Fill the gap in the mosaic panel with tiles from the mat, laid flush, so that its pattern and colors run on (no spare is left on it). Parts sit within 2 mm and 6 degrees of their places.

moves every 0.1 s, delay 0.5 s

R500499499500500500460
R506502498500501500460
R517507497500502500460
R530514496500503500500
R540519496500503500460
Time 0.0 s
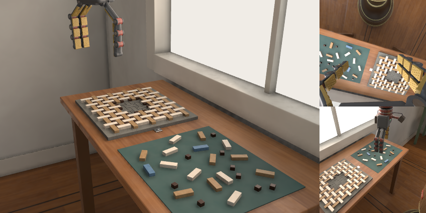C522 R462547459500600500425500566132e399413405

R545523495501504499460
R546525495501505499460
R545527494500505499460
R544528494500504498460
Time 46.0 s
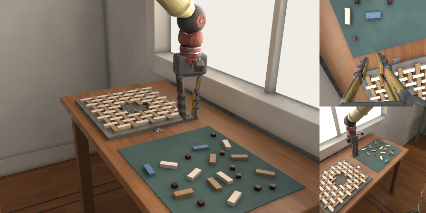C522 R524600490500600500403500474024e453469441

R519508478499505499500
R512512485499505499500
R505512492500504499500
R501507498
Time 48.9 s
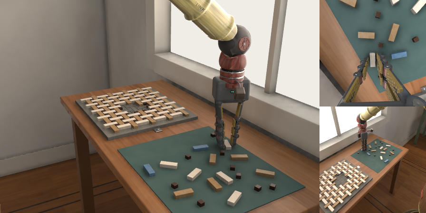C522 R548611466500600500401500489024e468483427

hold
hold
hold
R498490500500502500500
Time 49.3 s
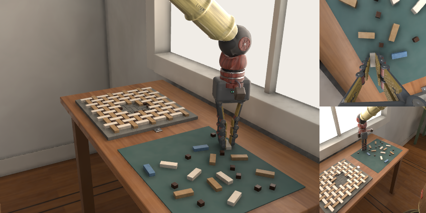C522 R548611466500600500401500490015e468483427

R496481502500504500500
R488475510500507500500
R477475519500511500500
R468482529500514500500
R462490536500515500500
R459496538499515500500
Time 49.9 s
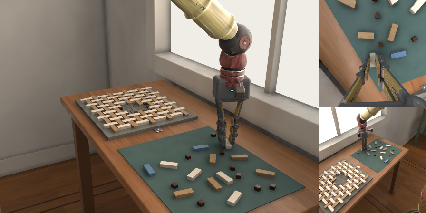C522 R548610465500600500400500491015e468482427

R459497538500515501500
R459497538501515501500
R459498538500515500500
R458498538500515500500
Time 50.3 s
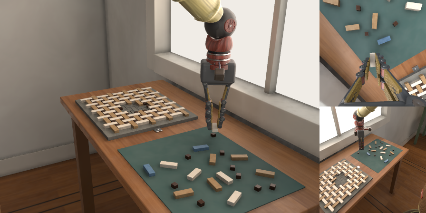C522 R539601473500600500400500506015e462473431

R458499538501515501500
R459498538501515501500
R460498538500515500500
R460498538500515500500
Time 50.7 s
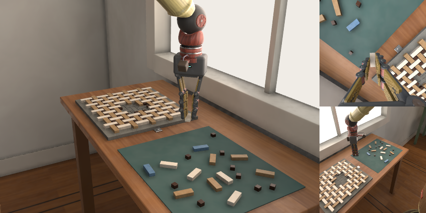C522 R520600492500600500405500531015e453468440

R459498537501515501500
R460498536501515501500
R462499535501515500500
R466500531501515500500
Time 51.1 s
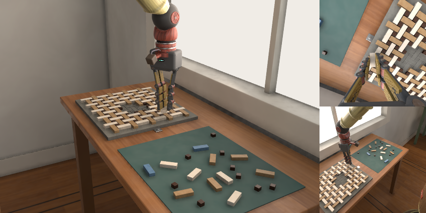C522 R502600509500600500415500552015e444466449

R471502526501514501500
R479505519501514501500
R486508513501513501500
R493508506500509500500
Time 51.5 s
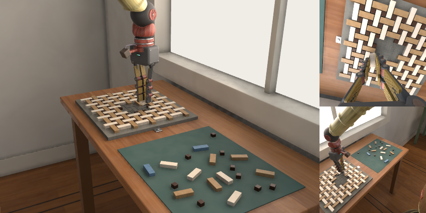C522 R485600525500600500429500570015e434466458

R498505501500505500500
R499502499
hold
R500498499501500500500
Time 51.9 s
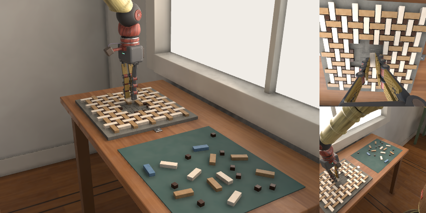C522 R473603536500600500445500584015e428469464

hold
hold
hold
hold
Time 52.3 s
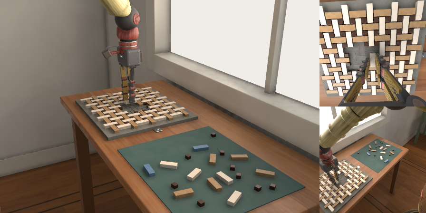C522 R472605537500600499451500587015e427471466

R500498498
R501498497
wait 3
R500500498
R500503498
